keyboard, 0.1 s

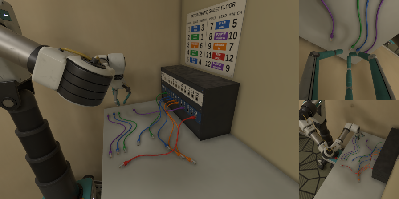R -212 361 801, -17 91 37, -94 -4 -33, 15, tips 0 -29 199, 6 3 200, -6 3 200. Base. Camera 1262, -3 40 92, 100 6 0

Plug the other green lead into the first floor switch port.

> a8 f1 w6 q2 x1
